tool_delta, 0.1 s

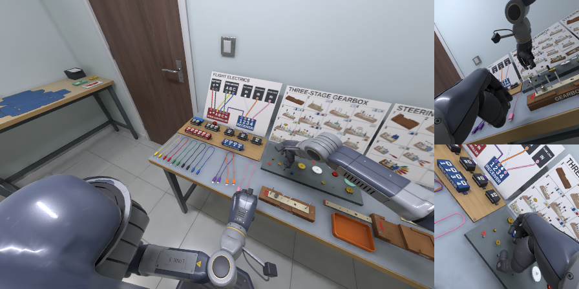R 290 495 405, 0 100 4, 8 -4 100, 23, tips 16 21 107, 16 74 108, 6 43 75, -10 40 66, -21 39 60. L 130 503 234, 39 65 66, -19 75 -63, 0, tips 21 -44 80, 18 -48 125, 6 -43 74, -10 -40 66, -22 -38 60. Base. Camera 573, 0 70 71, 100 0 0

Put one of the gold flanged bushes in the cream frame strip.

R496511510499500498490t501505500i501494499m500500500r500500500l500500500 L500500500t501499501i499499501m500500501r500500500l500500501 B500500500
